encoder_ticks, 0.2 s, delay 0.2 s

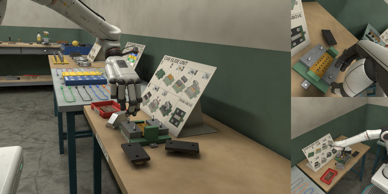R joints -37 20 96 -64 100 94, 543 202 102, 0 0 -100, 20 -98 0, 46, tips 22 31 177, 33 99 178, 8 99 178, -14 57 94, -30 55 84. Torso joints 457. Base. Camera 316 -655 389, 32 91 -26, 95 -32 4
1626,2274,3139,1318,3188,3120,46,22,31,177,33,99,178,8,99,178,-14,57,94,-30,55,84,457,0,0,2048

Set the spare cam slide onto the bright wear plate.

1586,2274,3141,1319,3148,3097,44,22,34,176,33,100,178,8,100,178,-14,57,94,-30,55,85,457,0,0,2048
